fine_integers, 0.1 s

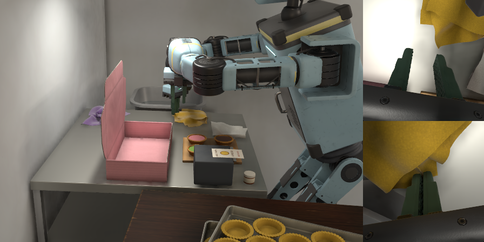R 492 -186 13, 1 -1 -100, 65 76 0, 3. L 478 -40 114, 0 -17 -99, -100 2 0, 30. Base. Camera 460 1451 580, 0 -94 -35, -100 -1 3
49239,-18636,1335,10934,29351,-49,250,47761,-3985,11417,21072,-21570,1865,2979,0,0,0

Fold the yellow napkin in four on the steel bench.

49172,-18669,1033,10947,29377,-26,0,47806,-3967,11380,21071,-21569,1860,2979,3,6,0
